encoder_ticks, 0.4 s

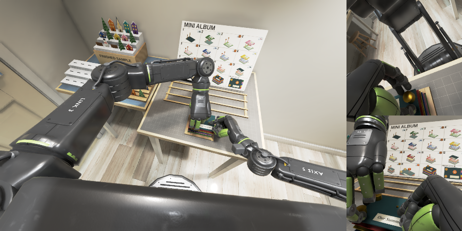R joints 28 70 -78 136 -39 -43 138, 379 -135 63, 38 65 -66, 91 -17 37, 0, tips 21 44 80, 17 50 125, 6 44 74, -10 40 66, -22 39 60. L joints 81 0 -91 68 116 -97 -108, 379 -57 73, 1 0 -100, 100 7 1, 24, tips 16 -28 124, 24 -67 125, 6 -66 125, -10 -41 62, -22 -40 55. Torso joints 392. Base. Head 5 57. Camera 92 4 548, 55 5 -84, 9 -100 0
2369,2842,1165,3590,1599,1562,3622,0,21,44,80,17,50,125,6,44,74,-10,40,66,-22,39,60,2964,2050,1010,2817,3373,949,822,24,16,-28,124,24,-67,125,6,-66,125,-10,-41,62,-22,-40,55,392,0,0,2048,2104,2692

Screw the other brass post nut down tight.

2369,2842,1164,3588,1602,1563,3621,0,21,44,80,16,54,126,6,44,74,-10,40,66,-22,39,60,2956,2245,1013,3067,3316,1312,1362,25,15,-27,124,24,-67,125,7,-67,126,-10,-41,64,-21,-38,57,392,0,0,2048,2104,2692
